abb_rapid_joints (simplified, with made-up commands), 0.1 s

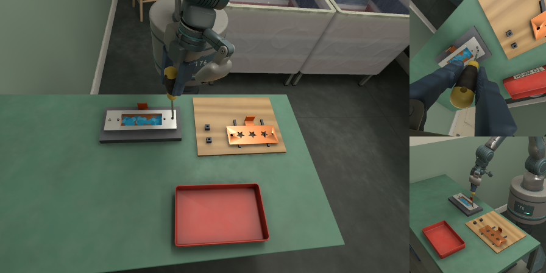R joints 26 17 113 -18 44 61, 459 -267 189, 1 -25 -97, 96 27 -6, 30. Torso joints 144. Base. Camera 818 -426 604, -41 33 -85, 47 88 11
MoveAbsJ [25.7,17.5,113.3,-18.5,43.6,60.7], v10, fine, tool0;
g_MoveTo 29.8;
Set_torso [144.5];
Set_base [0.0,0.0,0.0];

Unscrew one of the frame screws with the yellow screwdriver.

MoveAbsJ [25.7,21.4,107.2,-18.7,52.8,88.6], v300, fine, tool0;
g_MoveTo 0.2;
Set_base [0.1,0.1,0.0];
